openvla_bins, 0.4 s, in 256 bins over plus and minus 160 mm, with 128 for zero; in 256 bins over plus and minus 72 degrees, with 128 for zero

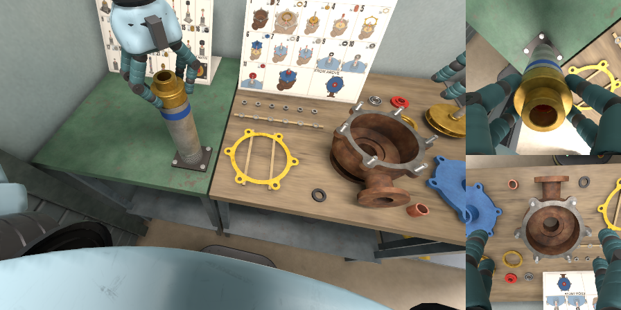R 365 -91 253, 0 53 85, -98 -18 11, 112, tips 19 -66 131, 19 66 131, -19 66 131, -19 -66 131. L -116 -120 339, 0 53 85, 80 -51 32, 43, tips 19 29 131, 19 -30 131, -19 -30 131, -19 30 131. Base. Camera 1288, 0 -53 -85

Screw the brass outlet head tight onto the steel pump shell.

128 128 128 128 128 128 255 128 128 128 128 128 128 128 128 128 128 128 128 128 128 128 128 130 131 64 128 128 128 128 128 128 128 128 128 128 128 128 128 128 128
